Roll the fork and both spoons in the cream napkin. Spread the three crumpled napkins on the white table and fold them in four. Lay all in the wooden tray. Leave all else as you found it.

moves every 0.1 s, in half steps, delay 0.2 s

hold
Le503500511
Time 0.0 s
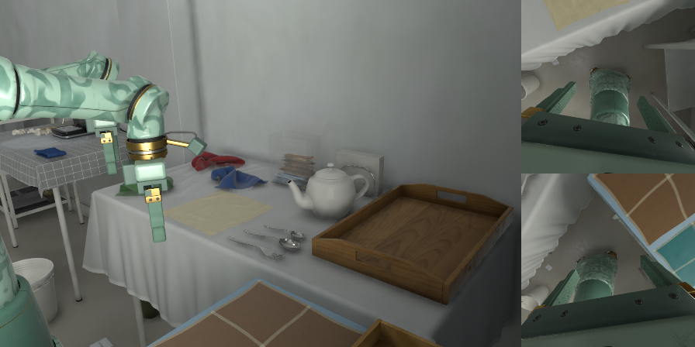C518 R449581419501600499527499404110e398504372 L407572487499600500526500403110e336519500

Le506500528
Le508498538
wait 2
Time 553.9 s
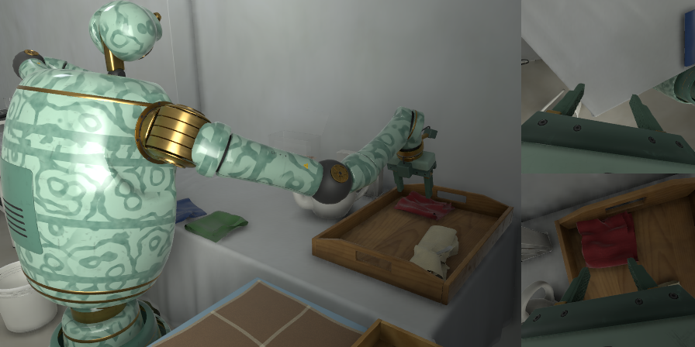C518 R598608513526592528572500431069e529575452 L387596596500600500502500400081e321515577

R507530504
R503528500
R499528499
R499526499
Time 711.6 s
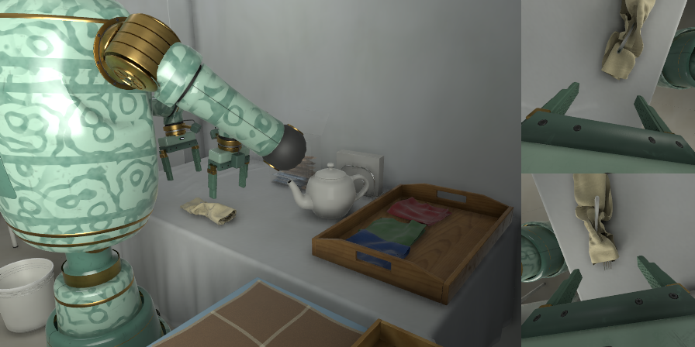C518 R471604523489599510568500573100e506555452 L433604561512598488431499428100e356545583

R514498491501500501493 L539514471500500500485
R517500488 L549518464
R518500487501500501493 L553520462501500499485
R518500487501500501500 L549520464
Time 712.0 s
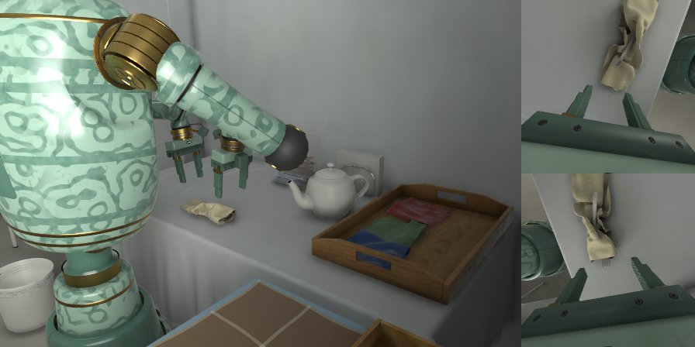C518 R474604521489599510568500573080e507555450 L440607556512598487431499428056e362547581

R518498487501500501494 L545522468500500500485
R517498488501500501500 L535522475
R515500490501500501493 L524522481
R510500493501500501500 L511524488
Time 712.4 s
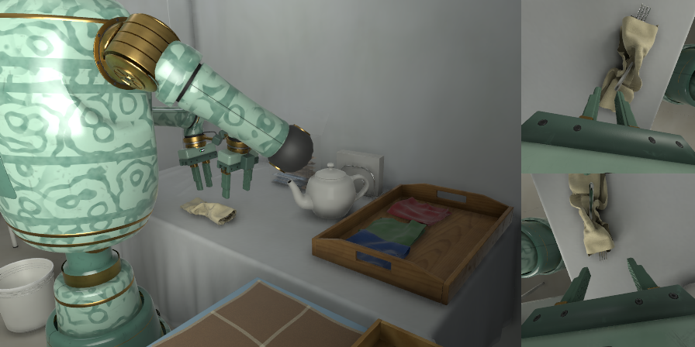C518 R478604518488599511568500573067e509554446 L451612549512599487431499428026e374552577

R507500496 L504526496
L500528500
L500530500
L500530497
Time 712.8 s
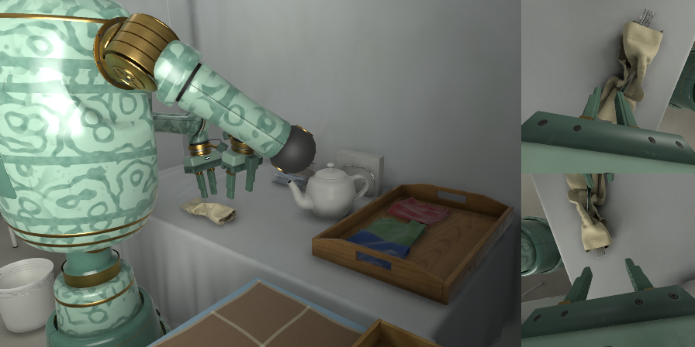C518 R480604517487598512568500573060e510554443 L453618547512598488431499428026e377555574

L500526500
L500518500
L500512500
L499506499
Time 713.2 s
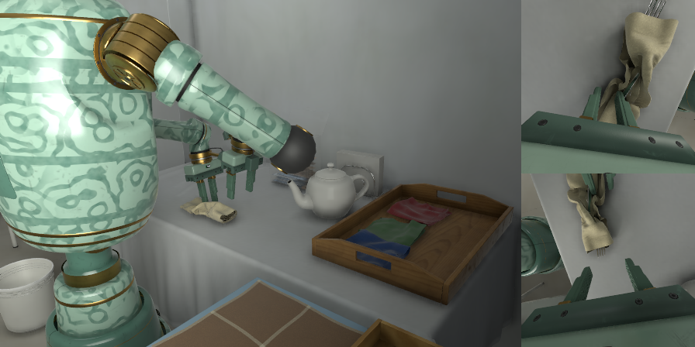C518 R480604517487598512568500573060e510554443 L453624547512598487431499428026e377558572

hold
hold
L500502500
hold
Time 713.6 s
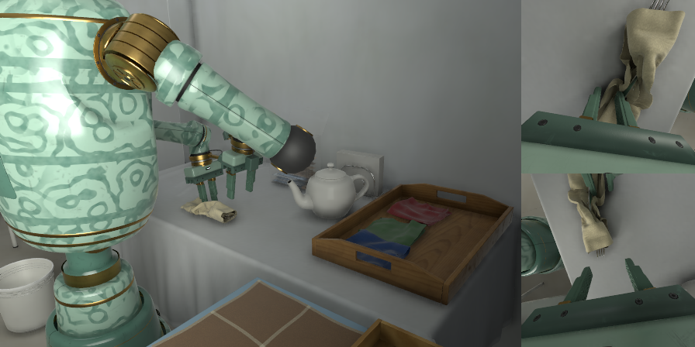C518 R480604517487598512568500573060e510554443 L453625546512598487431499428026e377558571

hold
hold
L499500501501500499497
hold
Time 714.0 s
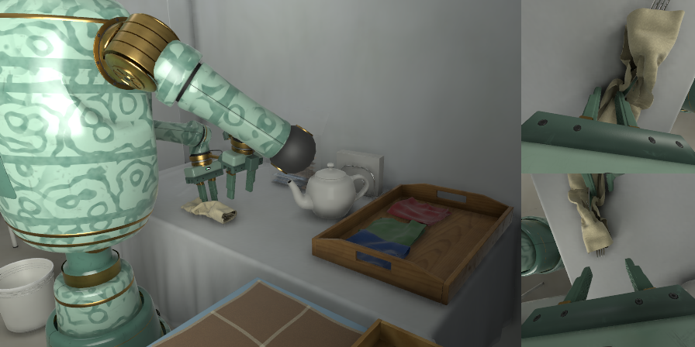C518 R480604517487598512568500573060e510554443 L453625546512598487431499428026e377558571

hold
L499502499500500500497
hold
L500500500
